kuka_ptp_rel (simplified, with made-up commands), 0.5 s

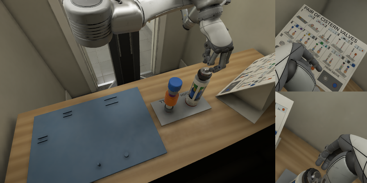R joints 83 13 -78 106 46 -99 106, 558 169 251, 0 0 -100, 100 1 0, 27, tips 15 29 134, 26 72 135, 7 72 135, -11 44 71. L joints -42 41 -9 134 -39 -30 147, 389 374 165, 78 -48 -41, -52 -85 0, 36, tips 13 -15 134, 16 -87 136, 7 -47 80, -11 -44 71. Torso joints 785. Base. Camera 845 -191 600, -59 18 -79, 33 94 -3

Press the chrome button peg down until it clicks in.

R: PTP_REL {A1 0.85, A2 0.19, A3 1.39, A4 0.16, A5 1.11, A6 -0.88, A7 -0.60}
R: GRIP(27.6)
R: SET_thumb({thumb_x 0.4, thumb_y 2.4, thumb_z 0.0})
R: SET_index({index_x 1.0, index_y 4.9, index_z 1.0})
L: PTP_REL {A1 0.04, A2 0.03, A3 -0.03, A4 0.01, A5 0.03, A6 -0.06, A7 -0.01}
L: GRIP(35.6)
